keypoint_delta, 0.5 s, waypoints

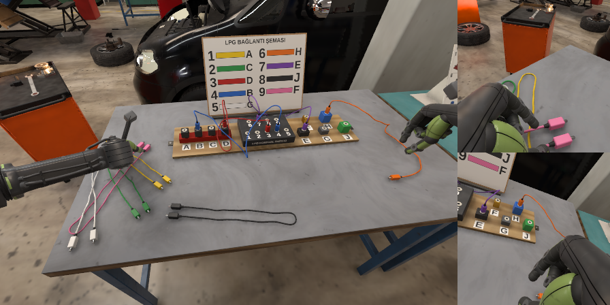R 425 337 363, -17 98 5, 24 0 97, 12, tips 15 28 124, 15 66 125, 6 44 74, -10 40 66, -21 39 60. L -327 509 522, 21 77 60, 94 1 -34, 12, tips 15 -28 125, 15 -66 126, 6 -44 74, -10 -40 66, -21 -39 59. Base. Head 4 45. Camera 1375, 0 71 70, 100 0 0

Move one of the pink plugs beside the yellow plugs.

R500500500502501505500501496t500500500i499501500m500500500r500501500l500500500 L520532536504499500495499503t500500500i500500500m500500500r500500500l500500500 B500500500 E499500
